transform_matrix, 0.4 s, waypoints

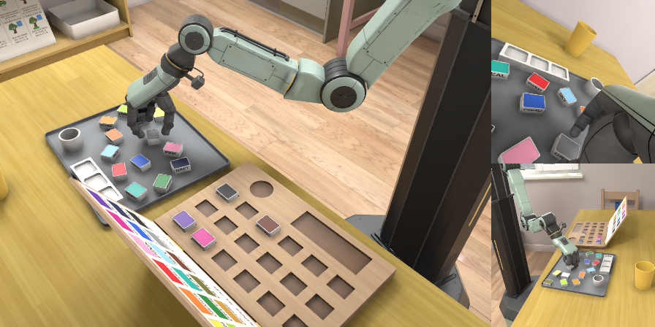R 635 -304 898, 0 0 -100, 95 -31 0, 22, tips 20 28 148, 20 85 150, 8 52 89, -13 49 80. Base. Camera 865 564 1607, -36 -64 -68, -87 49 0
matrix: 0.308 0.951 -0.002 0.635 0.951 -0.308 -0.002 -0.304 -0.003 -0.002 -1.000 0.898; gripper: 0.022; thumb: 0.020 0.028 0.148; index: 0.020 0.085 0.150; middle: 0.008 0.052 0.089; ring: -0.013 0.049 0.080
base: 0.000 0.000 0.000

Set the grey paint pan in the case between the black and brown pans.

matrix: 0.300 0.954 0.000 0.635 0.954 -0.300 -0.003 -0.304 -0.003 0.001 -1.000 0.895; thumb: 0.019 0.028 0.149; index: 0.020 0.083 0.150; middle: 0.008 0.052 0.090
base: 0.000 0.000 0.001
